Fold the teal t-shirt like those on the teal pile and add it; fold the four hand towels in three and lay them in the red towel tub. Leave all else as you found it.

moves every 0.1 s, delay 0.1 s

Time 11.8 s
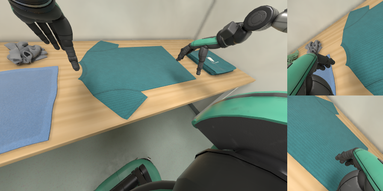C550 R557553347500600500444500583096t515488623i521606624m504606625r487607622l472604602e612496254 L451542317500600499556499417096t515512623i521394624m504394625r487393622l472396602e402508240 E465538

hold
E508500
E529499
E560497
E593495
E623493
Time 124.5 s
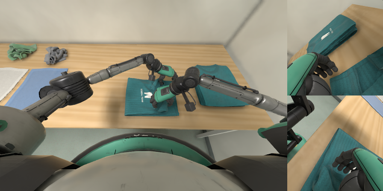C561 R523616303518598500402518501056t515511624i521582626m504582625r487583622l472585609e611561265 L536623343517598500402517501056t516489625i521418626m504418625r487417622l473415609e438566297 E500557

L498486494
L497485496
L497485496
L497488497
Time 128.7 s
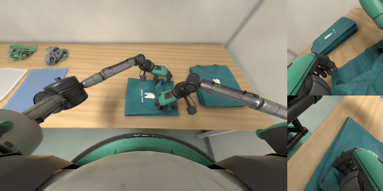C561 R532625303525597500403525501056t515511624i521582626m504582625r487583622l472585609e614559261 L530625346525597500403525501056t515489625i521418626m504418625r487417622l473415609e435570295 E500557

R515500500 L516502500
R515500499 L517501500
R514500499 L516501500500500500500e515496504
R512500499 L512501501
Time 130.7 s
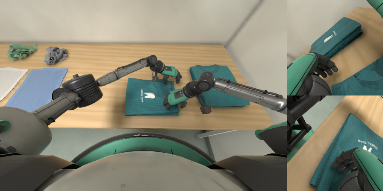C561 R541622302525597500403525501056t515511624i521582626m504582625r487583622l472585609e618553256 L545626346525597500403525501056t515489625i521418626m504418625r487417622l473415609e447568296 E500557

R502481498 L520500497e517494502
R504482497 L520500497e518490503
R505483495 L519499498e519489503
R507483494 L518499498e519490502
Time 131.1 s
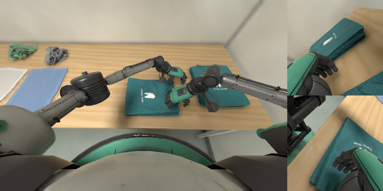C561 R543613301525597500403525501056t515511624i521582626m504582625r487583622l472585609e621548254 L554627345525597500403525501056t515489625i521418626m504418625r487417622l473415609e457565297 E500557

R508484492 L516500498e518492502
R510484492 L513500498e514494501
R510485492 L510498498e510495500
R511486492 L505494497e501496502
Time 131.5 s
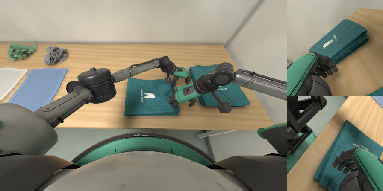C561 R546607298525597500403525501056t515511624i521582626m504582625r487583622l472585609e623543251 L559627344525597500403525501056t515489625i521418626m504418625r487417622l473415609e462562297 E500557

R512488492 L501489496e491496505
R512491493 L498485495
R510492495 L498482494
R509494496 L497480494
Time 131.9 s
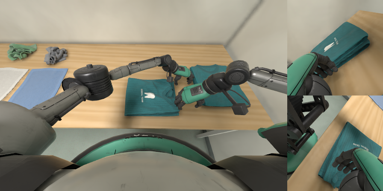C561 R551603295525597500403525501056t515511624i521582626m504582625r487583622l472585609e625536245 L560622342525597500403525501056t515489625i521418626m504418625r487417622l473415609e459560299 E500557

R508496496 L497481494
R507497497 L497485495
R505498498 L498489497
R503499499 L499494498
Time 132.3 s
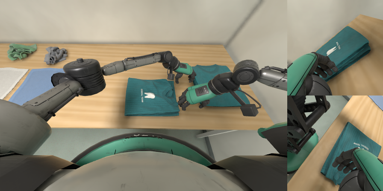C561 R554601294525597500403525501056t515511624i521582626m504582625r487583622l472585609e626531242 L559615340525597500403525501056t515489625i521418626m504418625r487417622l473415609e453557301 E500557

hold
hold
L500500500
B500501500
B500508500
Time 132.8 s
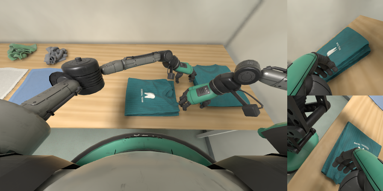C561 R555601293525597500403525501056t515511624i521582626m504582625r487583622l472585609e626530241 L558614340525597500403525501056t515489625i521418626m504418625r487417622l473415609e452557302 E500557

B499519499
B497533499
B496544499
B496551499
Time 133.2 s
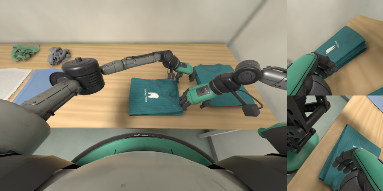C561 R554602293524597500403524501056t515511624i521582626m504582625r487583622l472585609e626530241 L558614340524597500403524501056t515489625i521418626m504418625r487417622l473415609e453557302 E500557

B496554498
B496552498
B496546498
L502500500 B497536499
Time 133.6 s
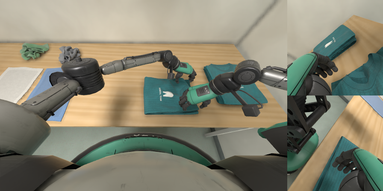C561 R555601293525597500403525501056t515511624i521582626m504582625r487583622l472585609e629530241 L559614340525597500403525501056t515489625i521418626m504418625r487417622l473415609e456557302 E500557

B498523499
B499510500
hold
hold
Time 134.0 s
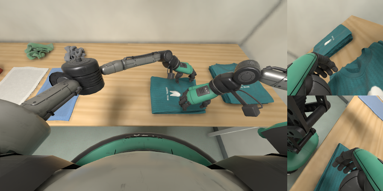C561 R555601293525597500403525501056t515511624i521582626m504582625r487583622l472585609e627530241 L559614340525597500403525501056t515489625i521418626m504418625r487417622l473415609e453557302 E500557

hold
hold
hold
hold
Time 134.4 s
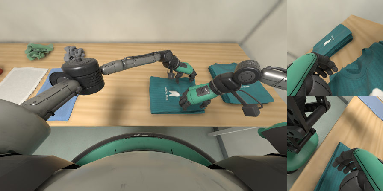C561 R555601293525597500403525501056t515511624i521582626m504582625r487583622l472585609e626530241 L559614340525597500403525501056t515489625i521418626m504418625r487417622l473415609e453557302 E500557

hold
hold
hold
hold
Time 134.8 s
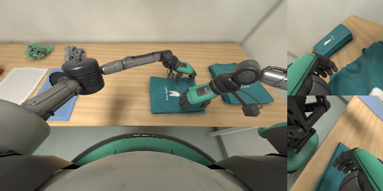C561 R554601293525597500403525501056t515511624i521582626m504582625r487583622l472585609e626530241 L558614340525597500403525501056t515489625i521418626m504418625r487417622l473415609e452557302 E500557

R500501502500502500500 L495499502
R500502504500504501500 L490498504500501501500
R501505508501508501500 L482497508500501502500
R502508512501512502500 L475496512500502503500
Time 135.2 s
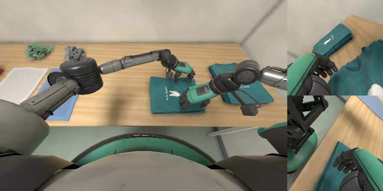C561 R555602295524597499403524507056t515511624i521582626m504582625r487583622l472585609e626531241 L555613342524597500403524502056t515489625i521418626m504418625r487417622l473415609e450556302 E500557

R502510514501516503500 L468496515500503504500
R501510516501518503500 L466496515500503504500
R501510516501518503500 L466496515500503504500
R502509515502519503500 L468497514500503504500e486492503
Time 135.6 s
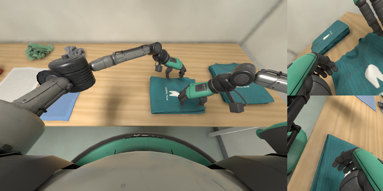C561 R555606301520598495406520528056t515511624i521582626m504582625r487583622l472585609e626531241 L543612347519598500402519505056t515489625i521418626m504418625r487417622l473415609e445555303 E500557

R502509513502519503500 L471497514500503504500
R501508512502518503500 L474497512500503505500
R501507511501518503500 L477498510500503505500
R501505510501519502500 L480498509500502504500
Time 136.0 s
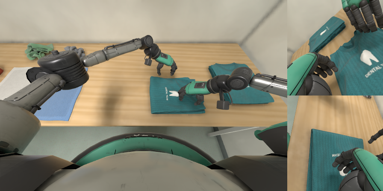C561 R556610307513599492418515555056t515511624i521582626m504582625r487583622l472585609e626532242 L529611353512599499401512510056t515489625i521418626m504418625r487417622l473415609e439552304 E500557

R499505509502519502500 L482499508500502503500
R497504508502518501500 L483500507501502503500
R497504507501518501500 L485501506501502503500
R496504507501519500500 L486501506500502503500
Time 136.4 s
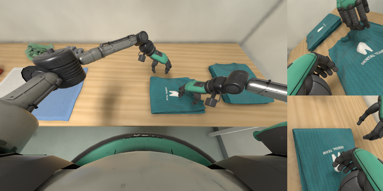C561 R555612310508599490436513575056t515511624i521582626m504582625r487583622l472585609e626534242 L522611356508600500401508513056t515489625i521418626m504418625r487417622l473415609e437551305 E500557

R495504507502519500500 L487501506500502503500
R493503507502519501500 L488501505500502503500
R493503505501519501500 L489501504501502503500
R492503504501519501500 L491501503501502503500
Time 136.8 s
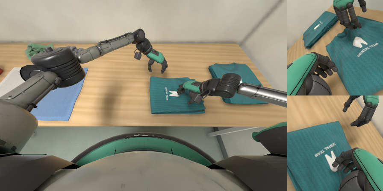C561 R552614313505599491456510589056t515511624i521582626m504582625r487583622l472585609e625538244 L517611358504600499401504516056t515489625i521418626m504418625r487417622l473415609e437550305 E500557

R492502503501519500500 L493501502500502503500
R491502502501519500500 L495501501500501503500
R490502500501519500500 L497502501
R489502499502519500500 L498502500
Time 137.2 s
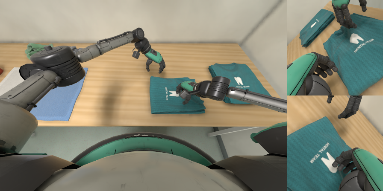C561 R549615314502600491482509598056t515511624i521582626m504582625r487583622l472585609e623544248 L514612359500600500402500518056t515489625i521418626m504418625r487417622l473415609e438549305 E500557

R487501498502519500500 L498502500
R486501498501519500500e487525515 L498502500
R484501497500519499500 L498502500
R483501497501518499500 L499503500
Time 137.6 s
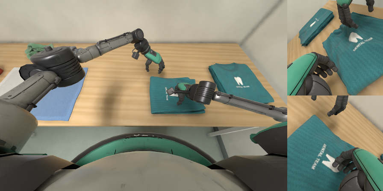C561 R543615314499600493513507599056t515511624i521582626m504582625r487583622l472585609e617557254 L514613359500600500402500518056t515489625i521418626m504418625r487417622l473415609e437550305 E500557

R483501497501518500500 L499503500
R483501497501519500500
R482501496501519499500 L500501500
R482501496501519499500 L500502500
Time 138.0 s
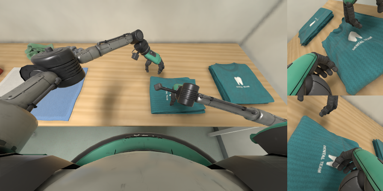C561 R536616312498600495539505592056t515511624i521582626m504582625r487583622l472585609e607570261 L513614359500600500402500518056t515489625i521418626m504418625r487417622l473415609e437550305 E500557

R483501496501518499500
R482501495501518499500e472518517 L500501499
R481500495500515500500e481492537 L500501499
R485500496500513500500e490466552 L500501499
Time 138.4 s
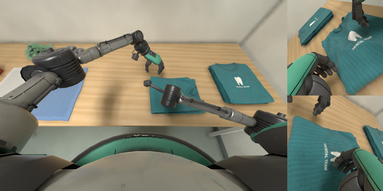C561 R529616311497600497560504580056t515511624i521582626m504582625r487583622l472585609e598577265 L513615359500600500402500518056t515489625i521418626m504418625r487417622l473415609e438551305 E500557

R491500497500512499500e491455554 L500501499
R490501496500514499500e482455551 L500501498
R487501495500517499500e472460546 L499501498
R484500493500518499500e465466539 L499500498
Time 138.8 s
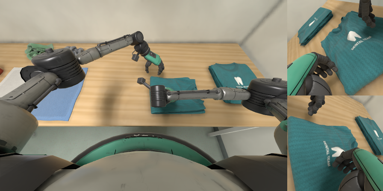C561 R524617309498600499574502567056t515512624i521583626m504582625r487583622l472585609e592562286 L513615359500600500402500518056t515489625i521418626m504418625r487417622l473415609e437551304 E500557

R482500492500519499500e463474530 L499501497e498497501
R483500492500518499500e465484521 L500501497
R485500493500516499500e470489515 L501499498
R489501494499512499500e478494509 L501500498
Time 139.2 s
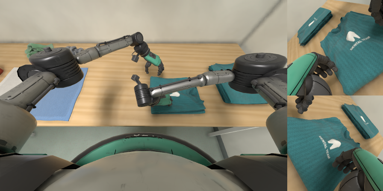C561 R517617306500600500589500546056t515511624i521583626m504582625r487583622l472585609e577551299 L513616358500600500402500518056t515489625i521418626m504418625r487417622l473415609e436550305 E500557

R492500496499508500500e486496505
R496500498
R498500499 L500500499
R500500500500500500500
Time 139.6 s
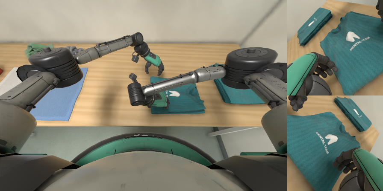C561 R514617305500600500593500537056t515512624i521583626m504582625r487583622l472585609e571549302 L513616357500600500402500518056t515489625i521418626m504418625r487417622l473415609e436550305 E500557

R500500500
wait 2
R499501500e498497502 L500502499
R499502500501499499500e495494503 L501504499500500499500
R498505499501498498500e492494504 L501509498500499498500
R497508500501497497500e489494504 L501512497500499497500
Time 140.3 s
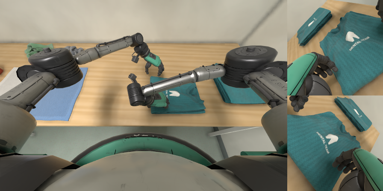C561 R514618305501600501593499538056t515512624i521583626m504582625r487583622l472585609e569548303 L514617357501600500402501517056t515489625i521418626m504418625r487417622l473415609e435552304 E500557

R498512499501496497500 L500518496499498496500
R498514499502496496500 L500518497499498496500
R499516499501497497500 L500521498499498497500
R499517500 L500520499
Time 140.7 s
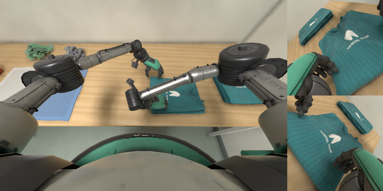C561 R513623305506600503590493542056t515512624i521583626m504582625r487583622l472585609e564549304 L514624356506600499401506515056t515489625i521418626m504418625r487417622l473415609e436557302 E500557

R500516500 L500518500
R500515500 L501515500
R501511500 L500510500
R500506500 L500506499
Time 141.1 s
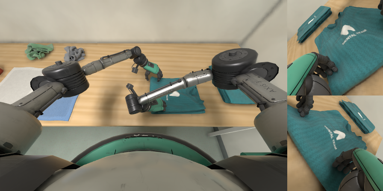C561 R513629305507600503590493543056t515512624i521583626m504582625r487583622l472585609e563552303 L514631356507600499401507514056t515489625i521418626m504418625r487417622l473415609e438559301 E500557

R500503499 L500503500
L500501500
R500500500
Lm501500500
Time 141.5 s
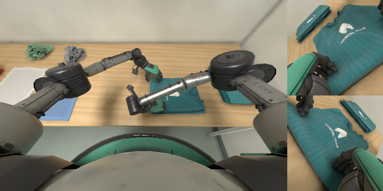C561 R513631305506600503590493543056t515512624i521582626m504582625r487583622l472585609e563553303 L514633356507600499401507514056t515489625i521418626m504418625r487417622l473415609e439560301 E500557

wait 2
R500501500 L500501500
R500502500 L500502500
R500502499 L500502500m499500500
hold
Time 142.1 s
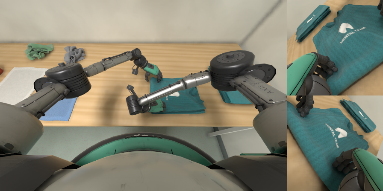C561 R513632305506600503590493543056t515512624i521582626m504582625r487583622l472585609e563553303 L514633356507600499401507514056t515489625i521418626m505418625r487417622l473415609e439560301 E500557

hold
hold
R500502500i499500500 L500502500
R500503500 L500503500
Rm501500500
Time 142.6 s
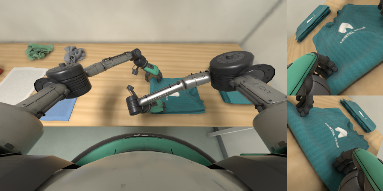C561 R513632305506600503590493543056t515512624i521583626m504582625r487583622l472585609e563553303 L514633356507600499401507514056t515489625i521418626m504418625r487417622l473415609e439561301 E500557

Ri500499499
Li500500499
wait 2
R500502500 L500502500
R500503500 L500503500
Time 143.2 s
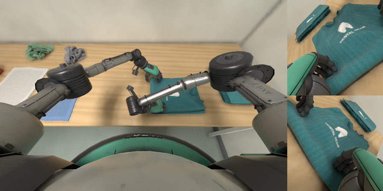C561 R513632305507600503590493543056t515511624i521582625m504582625r487583622l472585609e562554303 L514634356507600499401507514056t515489625i521418625m504418625r487417622l473415609e440561301 E500557

R500503500i500500501 L500503500i500500501
Rm499500500 Lm500500501
Ri500499501
hold
Rm500500501
Lm501500500
hold
Rt500503501i500497500m500498501r500497500l500497500 Lt500497500i500503500m500503500r500503500l500504500
R502503501t500505500i500495499m500495500r500495500l500495500 L501502500t500495500i500505500m500505500r500505500l500506500
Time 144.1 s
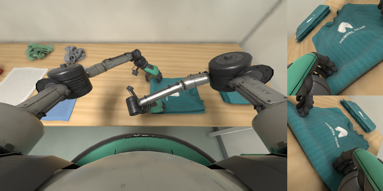C560 R513633305507600503590492543056t515512624i521582626m504582625r487583622l472585609e562554303 L514634356508600499401508514056t515489625i521418626m504418625r487417622l473415609e440561301 E500557

R503502502i500496500r500495500l500495500 L503502500r500505500l500506500
R503502502t499504500i500495500m500495500r500495500l500495500 L503502500t499496500i500505500m500505500r500505500l500506500
R502502501t499504500i500495500m500496500r500495500l500495500 L503502500t499496500i500505500m500505500r500505500l500506500
R503503501i500495500m500496500r500495500l500495500 L503503500t500496500i500505500m500505500r500505500l500506500
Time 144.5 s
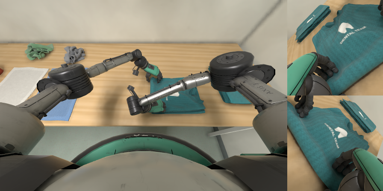C560 R514633306507600503590492543047t515516624i521578625m504578625r487578622l472579609e563553303 L515634356508600499401508514047t515484625i521422626m504422625r487422622l472422609e441561301 E500557

R503503502t500504500i500495500m500496500r500495500l500495500 L503503500t500496500i500505500m500505500r500505500l500505500
R503502502t500504500i500495500m500496501r500495500l500495500 L502503499t500495500i500506500m500505500r500506500l500505500
R503503501t500504500i500495500m500496501r500495500l500495500e502497501 L502503500t500495500i500506500m500504500r500506500l500505500
R503503501t500504500i500495500m500496501r500495500l500495500 L502503500t500495500i500506500m500504501r500506500l500505500
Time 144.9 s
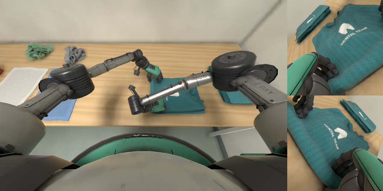C560 R515633306507600503590492543037t515521624i521573625m504573625r487571622l472572609e564552303 L517634355508600499401508514036t515479625i521428626m504428625r487430622l472430609e442561301 E500557

R503503502t500504500i500495500m500496500r500495500l500495500 L502503500t500494500i500506500m500504501r500506500l500505500
R503503502t500505500i500495500m500495500r500495500l500495500 L503503500t500494499i500506499m500505500r500506500l500505500
R503503502t500505500i500495500m500496500r500494500l501495500 L503503500t500494500i500507500m500506500r500506500l500505500
R503503502t500505500i500495500m500496501r500494500l501495500 L503503500t499494500i500506500m500505500r500506500l500505500
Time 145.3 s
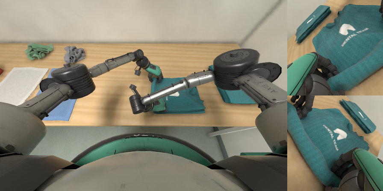C560 R516632307507600503590492543029t515524625i521568625m504568625r487566622l472566609e565552303 L518634355508600499401508514027t516474625i521432626m504432625r487436622l472436609e443561301 E500557

R503503502t500506500i500495500m500496501r500494500l500495500 L502503500i500506500m500505500r500506500l500505500
R503503501t500506500i500495500m500496501r500494500l500495500 L502504500t499493499i500508499m500505500r500506500l500505500
R503504501t499506499i500495500m500495500r500494499l500495500 L503504500t499492499m500505500r500506500l500505500
R503504502t499507499i500495500m500495500r500493499l500495500 L503504500t499492499i500507499m500505500r500506500l501505500
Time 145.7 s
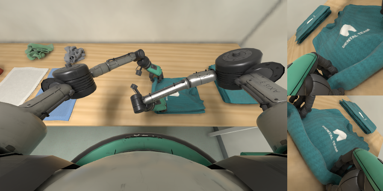C560 R518632307507600503590492543018t516529625i521562626m504562625r487559622l472559609e566551303 L520634355508600499401508514016t516470625i521439626m504438625r487445622l472443609e444561301 E500557

R504504502t499507499i500494500m500495500r500493499l500495500 L502504500i500502500m500505500r500506499l501505500
Ri500494500m500495500l500495500 L502504500t499498500m500505500r500506499l500505500
R502504501t499502499i500494500m500495500r500494500l500495500 L502504500t499498499m500506499l500505500
Ri500498499m500495500r501494500l500495500 Lt499498499m500504499l500503500
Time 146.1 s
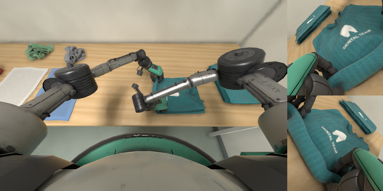C560 R519632308507600503590492543011t516531625i521557626m504558625r487554622l472554609e567551303 L520634355507600499401507514011t516468625i521441626m504442626r487451622l472448609e445561301 E500557

Rm500495500r501494499 Lt500489498i500504499m500502499r500497500l500497500
Rm500497500 Lt500483496i499507498m500502499
Rt499509498i500495499m500499499r500499499l501502500 Lt501480494i499508497m500504498
Rt500515496i500492498m501498498 Lt500482494i499509497l500499500
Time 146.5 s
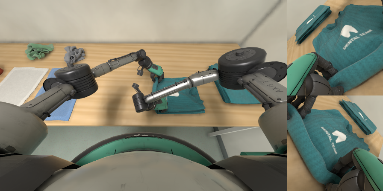C560 R519632308507600503590492543011t516529625i521556625m504555626r487549622l472549609e568551303 L521634355507600499401507514006t516465625i521443626m504444625r487450621l472447609e445561301 E500557

Rt500519494i500491497m501497498 L500504500
hold
Rt500516495
R500504500
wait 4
R501501500 L501501500
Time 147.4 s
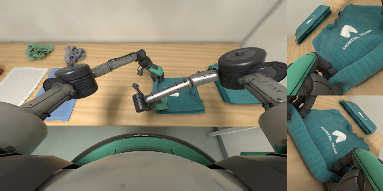C560 R519632308507600503590492543007t517533624i521555625m504555625r487551622l473551609e568551303 L521634355507600499401507514005t516463624i521443626m504444625r487449621l472447609e445561301 E500557

R501497500 L501497500
R502491500 L502491500
R503486500 L503486500e495491504
R503484500 L504483500
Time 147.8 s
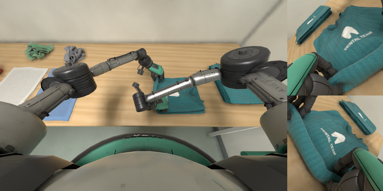C561 R520630308507600503590493543006t517533624i521555625m504554624r487551622l473551609e569550302 L521631354507600499401507514004t516463624i521443626m504444625r487449621l472447609e444560301 E500557

R503483500 L504483499
R503483500 L503483499
R503484500 L503484500
R502487500e503490502 L502487501
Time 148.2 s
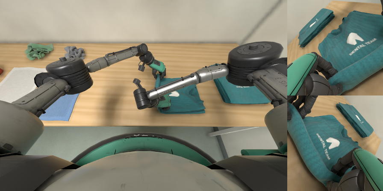C561 R521622308506600503590493543006t517533624i521555625m504554624r487551622l473551609e572546303 L523624355507600499401507514004t515463624i520443626m504444625r487449621l472447609e441556303 E500557

R502491500e502493501 L502490500
R501495500e501497500
hold
L500500499
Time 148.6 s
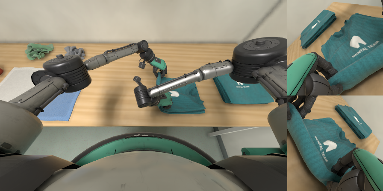C561 R522620308506600503590493543006t517533624i521555625m504554624r487551622l473551609e573544303 L523621355507600499401507514004t515463624i520443626m504444625r487449621l472447609e441555303 E500557

hold
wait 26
R500499500 L500498500
R500495500e505506495 L500494500e502502497
R500488500e508507490 L500487500e504501493
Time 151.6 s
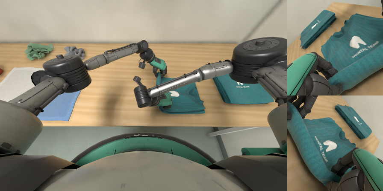C560 R522619308507600503590493543006t517533624i521555625m504554624r487551622l473551609e574545302 L523621355507600499401507514004t515463624i520443626m504444625r487449621l472447609e441556303 E500557

R500481499501500500500e506496490 L500480500501500500500e507495490
R500475499e503483493 L500475499e508489490
R500471499e503477494 L499471499e508486491
R500473499e502477495 L499474499e508484492
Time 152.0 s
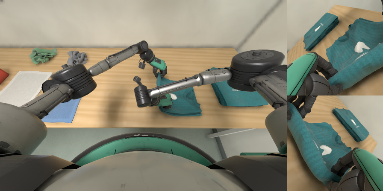C559 R522619310507600504590493543006t517533624i521555625m504554624r487551622l473551609e575551302 L523620357507600500401507514004t515463624i520443626m504444625r487449621l472447609e443562302 E500557

R500477500e501478496 L499478500e509482494
R500478500e500478496 L500479500e509481494
R500479500e500478497 L500479500e508480495
R500478500e500478497 L500478499e508480495
